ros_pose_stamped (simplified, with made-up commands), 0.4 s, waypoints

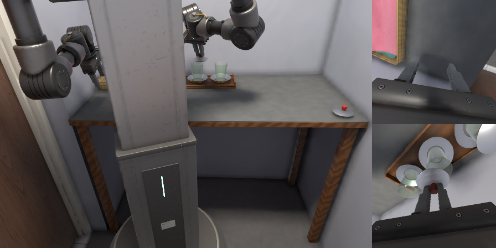R 470 -337 160, 25 -28 -93, 74 67 0, 17. L 398 150 130, 32 -12 -94, -88 34 -34, 61. Base. Camera -698 54 511, 83 -21 -52, -28 -96 -5
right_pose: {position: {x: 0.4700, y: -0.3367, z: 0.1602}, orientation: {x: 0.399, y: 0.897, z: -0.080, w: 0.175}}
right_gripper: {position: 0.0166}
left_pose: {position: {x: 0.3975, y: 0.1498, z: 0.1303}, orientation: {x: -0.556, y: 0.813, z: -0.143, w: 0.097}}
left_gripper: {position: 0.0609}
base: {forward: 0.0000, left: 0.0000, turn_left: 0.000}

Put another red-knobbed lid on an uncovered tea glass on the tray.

right_pose: {position: {x: 0.4811, y: -0.3216, z: 0.1576}, orientation: {x: 0.391, y: 0.900, z: -0.079, w: 0.176}}
right_gripper: {position: 0.0098}
left_pose: {position: {x: 0.3975, y: 0.1494, z: 0.1303}, orientation: {x: -0.556, y: 0.813, z: -0.143, w: 0.097}}
base: {forward: -0.0001, left: 0.0000, turn_left: 0.000}
